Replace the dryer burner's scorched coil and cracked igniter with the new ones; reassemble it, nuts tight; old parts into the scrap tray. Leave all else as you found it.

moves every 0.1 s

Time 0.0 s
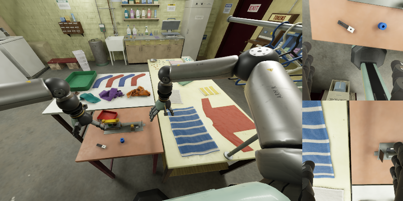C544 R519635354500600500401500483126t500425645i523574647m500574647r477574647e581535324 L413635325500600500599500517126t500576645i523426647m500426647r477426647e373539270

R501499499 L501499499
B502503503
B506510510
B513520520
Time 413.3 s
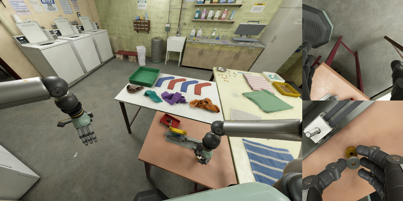C544 R584690310503600496563495422020t500481644i523515646m500519647r477516646e633569288 L413633325500600501459500591126t500576645i523426647m500426647r477426647e372537269

hold
hold
hold
hold
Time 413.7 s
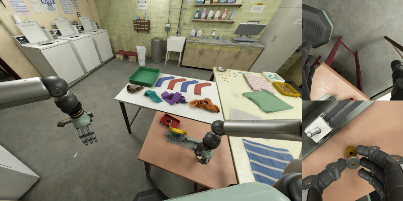C544 R584689310503600496563495422020t500481644i523515646m500519647r477516646e633568287 L413633325500600501458500591126t500576645i523426647m500426647r477426647e372537269

R500487501500504499500
R502474505500509499500
R504469511500516500500
R505471515500524500500e504488496
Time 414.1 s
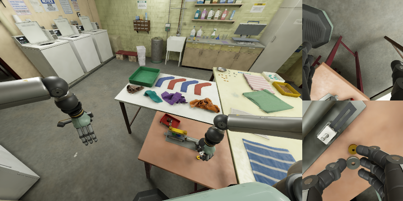C544 R586679314502600496547495412020t500481644i523515646m500519647r477516646e635565285 L413633325500600501459500591126t500576645i523426647m500426647r477426647e372537269

R506480520500534500500e500490502
R508489523500542500500
R508496523500547500500
R507501520500544500500
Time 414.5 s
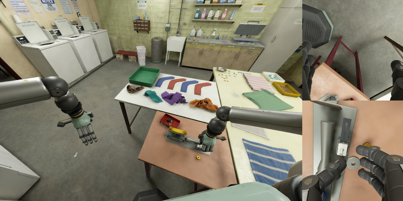C544 R589675323499600495487495401020t500481644i523515646m500519647r477516646e635563285 L413633325500600500458500591126t500576645i523426647m500426647r477426647e372537269

R506507515500530500500
R504512510500514500500
R502509505
hold
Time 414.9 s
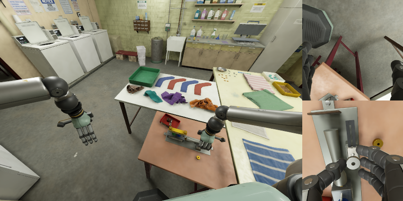C544 R590679327498600495468495405020t500481644i523515646m500519647r477515646e634565287 L413633325500600501459500591126t500576645i523426647m500426647r477426647e372537269

hold
hold
hold
R499502499
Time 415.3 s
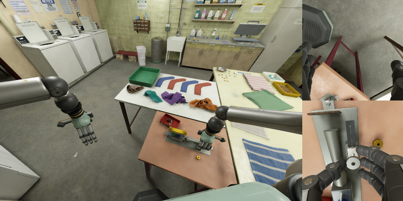C544 R590679327498600495468495405020t500481644i523515646m500519647r477515646e634565287 L413633325500600501459500591126t500576645i523426647m500426647r477426647e372537269

R499505499
R500507499
R500509499
R499511499
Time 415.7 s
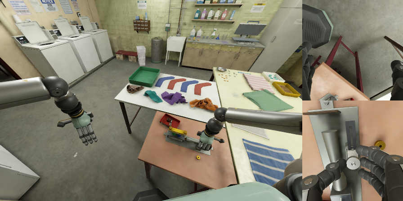C544 R590683327498600495468495405020t500481644i523515646m500519647r477515646e633566288 L413633325500600501458500591126t500576645i523426647m500426647r477426647e372537269

R500512499
R500507499
R500502498
hold
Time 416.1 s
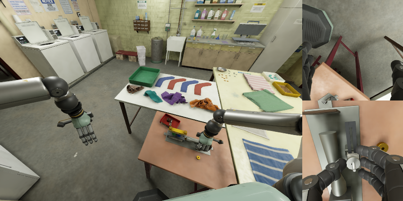C544 R590686327498600495468495405020t500481644i523515646m500519647r477515646e632567289 L413633325500600501459500591126t500576645i523426647m500426647r477426647e372537269

hold
Rt500503499m500495499
Rt500501500m500498500
Rt500499500m500501500
Ri500501500r500501500
Rt500499500i500502500m500501500r500502500
R499497499t500499500m500501500
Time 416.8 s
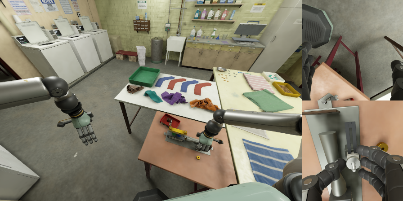C544 R590686327498600495468495405023t500480645i523516646m500521647r477517646e632567289 L413633325500600501458500591126t500576645i523426647m500426647r477426647e372537269

R499487499t500496500i500504500m500503500r500504500
R500477498t500493500i500508501m500506500r500507501
R499474494500497500500i500508501r500507501
R497479490500491500500i500507501m500503500r500506501
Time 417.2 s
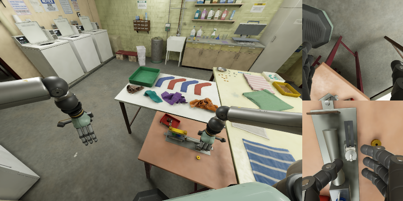C544 R590677326498600495472495404034t500474645i523523646m500526647r477523646e634565286 L413633325500600500459500591126t500576645i523426647m500426647r477426647e372537269

R495486487501477499500
R495494484502462499500r500502500e502494498
R494499481502454500500t500499500
R493501480502453501500
